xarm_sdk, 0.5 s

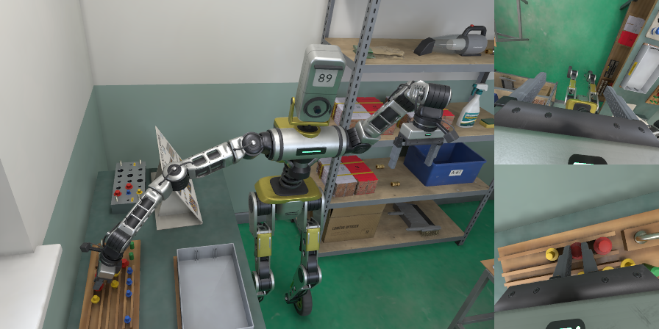R 313 -788 42, 0 -44 -90, -100 1 0, 19. L 437 160 546, 0 0 -100, 0 -100 0, 110. Base. Camera 1209 -538 1109, -80 21 -56, 21 97 7
right.set_servo_cartesian([313.3, -787.9, 42.0, 179.9, -25.9, -90.5])
right.set_gripper_position(149)
left.set_servo_cartesian([437.2, 160.4, 545.6, -180.0, 0.0, 0.0])
left.set_gripper_position(850)
base.move(0.0, 0.0, 0.0)

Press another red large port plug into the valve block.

right.set_servo_cartesian([297.5, -785.6, 82.0, 179.9, -26.0, -93.5])
right.set_gripper_position(2)
base.move(-0.1, -0.1, 0.0)
